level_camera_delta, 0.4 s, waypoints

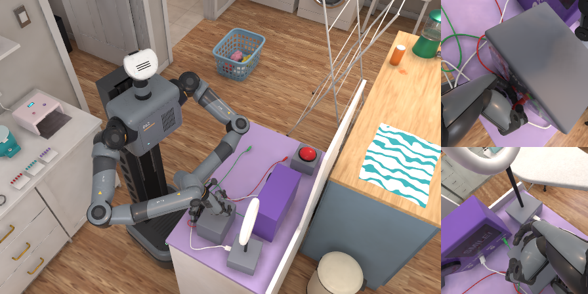R 38 1396 827, 59 57 57, 22 57 -79, 15, tips 17 25 108, 26 69 109, 6 44 75, -13 41 67. L -103 1541 799, -11 60 -79, -55 -70 -45, 0, tips 29 -32 108, 24 -53 111, 6 -45 64, -13 -41 57. Base. Camera 2421, 0 78 63, 100 -1 0

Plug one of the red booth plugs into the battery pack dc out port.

R501501500499499499501t500500500i500500500m500500500r500500500 L499500502500500500501t501476485i498523480m500500500r500500500 B500500500
